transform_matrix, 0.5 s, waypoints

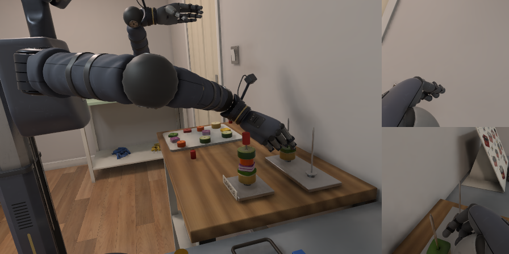R 651 -378 67, 65 3 -76, 8 -100 3, 25, tips 16 18 124, 15 71 125, 7 44 66, -10 41 60, -22 41 54. L 552 17 476, 67 -67 -31, -74 -57 -36, 96, tips 15 12 123, 21 -106 124, 4 -106 125, -13 -107 122, -28 -104 102. Camera 207 -906 324, 30 91 -28, 94 -33 -9
right matrix: 0.753 0.081 0.653 0.651 0.078 -0.996 0.033 -0.378 0.653 0.026 -0.757 0.067; gripper: 0.025; thumb: 0.016 0.018 0.124; index: 0.015 0.071 0.125; middle: 0.007 0.044 0.066; ring: -0.010 0.041 0.060; little: -0.022 0.041 0.054
left matrix: -0.067 -0.735 0.674 0.552 -0.468 -0.574 -0.672 0.017 0.881 -0.361 -0.306 0.476; gripper: 0.096; thumb: 0.015 0.012 0.123; index: 0.021 -0.106 0.124; middle: 0.004 -0.106 0.125; ring: -0.013 -0.107 0.122; little: -0.028 -0.104 0.102

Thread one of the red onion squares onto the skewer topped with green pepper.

right matrix: 0.759 0.082 0.646 0.586 0.079 -0.996 0.033 -0.316 0.647 0.026 -0.762 0.089; gripper: 0.034; thumb: 0.015 0.013 0.124; index: 0.015 0.080 0.125; middle: 0.007 0.043 0.074; ring: -0.010 0.040 0.065; little: -0.022 0.040 0.058
left matrix: -0.068 -0.735 0.675 0.552 -0.468 -0.574 -0.672 0.017 0.881 -0.362 -0.305 0.476
